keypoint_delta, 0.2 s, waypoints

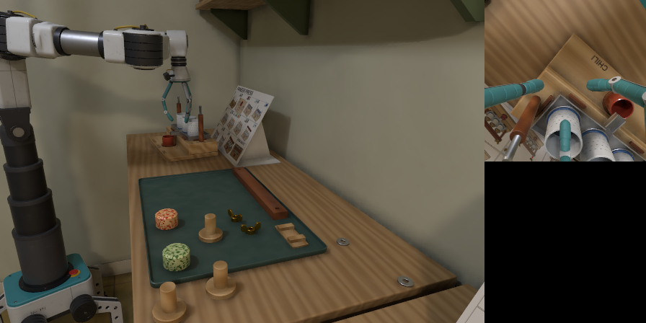R -241 261 1306, 0 100 1, -59 -1 81, 63, tips 0 -38 199, 33 19 199, -33 19 200. Base. Camera 426, 0 32 95, 100 -1 0

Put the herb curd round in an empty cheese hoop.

R510507428496500502503501496t500500500i500499500m500500500 B500501500
